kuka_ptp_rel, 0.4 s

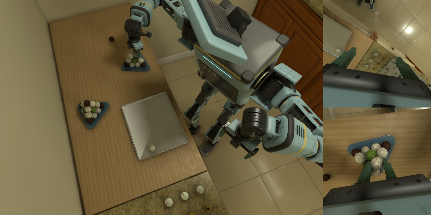R joints 115 109 -96 134 88 -91 39, 257 -477 106, 0 0 -100, 24 97 0, 33. L joints 140 60 -88 114 117 -109 59, 380 293 325, 0 0 -100, 0 100 0, 110. Torso joints 461. Base. Camera 772 315 1151, -32 -35 -88, -74 68 -1

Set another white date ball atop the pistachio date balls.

R: PTP_REL {A1 -1.23, A2 -0.10, A3 -1.56, A4 -0.14, A5 -1.58, A6 2.25, A7 0.03}
R: GRIP(30.8)
